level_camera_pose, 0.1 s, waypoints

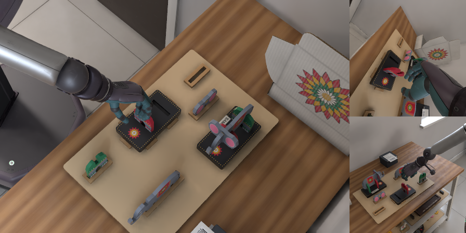R -46 1177 538, 20 91 -36, 82 4 56, 24, tips 15 27 124, 21 66 125, 4 66 126, -13 67 122, -28 69 109. Camera 1318, 5 91 42, 100 -5 0
R488794385520591464582504556024t500500500i500500500m500500500r500500500l500500500

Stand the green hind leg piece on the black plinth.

R482794377507591458597504524024i500499500m499500500
